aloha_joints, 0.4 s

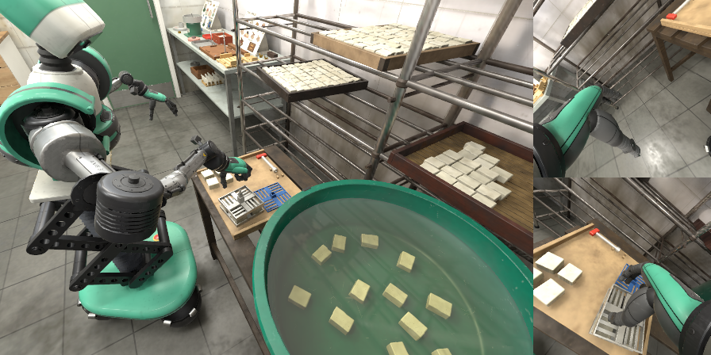R joints 96 70 -111 129 38 -46 70, 456 -170 784, -1 12 -99, 98 21 2, 69, tips 15 6 124, 24 88 125, 6 91 125, -10 40 66, -21 39 60. L joints -35 19 51 144 56 -75 -11, 289 404 813, 0 0 -100, -100 0 0, 96, tips 15 12 123, 21 -106 124, 4 -106 125, -13 -107 122, -28 -104 102. Torso joints 193. Base. Camera 271 -834 1390, 32 68 -66, 91 -42 0
[-0.619, 0.329, 0.898, 2.507, 0.977, -1.307, -0.186, 1.00, 0.015, 0.012, 0.123, 0.021, -0.106, 0.124, 0.004, -0.106, 0.125, -0.013, -0.107, 0.122, -0.028, -0.104, 0.102, 1.678, 1.230, -1.932, 2.247, 0.667, -0.802, 1.217, 0.72, 0.015, 0.006, 0.124, 0.024, 0.088, 0.125, 0.006, 0.091, 0.125, -0.010, 0.040, 0.066, -0.021, 0.039, 0.060, 0.193, 0.000, 0.000, 0.000]

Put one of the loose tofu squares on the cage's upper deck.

[-0.620, 0.329, 0.900, 2.508, 0.978, -1.308, -0.186, 1.00, 0.015, 0.012, 0.123, 0.021, -0.106, 0.124, 0.004, -0.106, 0.125, -0.013, -0.107, 0.122, -0.028, -0.104, 0.102, 1.606, 0.799, -1.921, 2.142, 0.533, -1.098, 1.528, 0.54, 0.015, 0.013, 0.124, 0.024, 0.079, 0.125, 0.006, 0.081, 0.125, -0.010, 0.040, 0.066, -0.021, 0.039, 0.060, 0.193, 0.000, 0.000, 0.000]
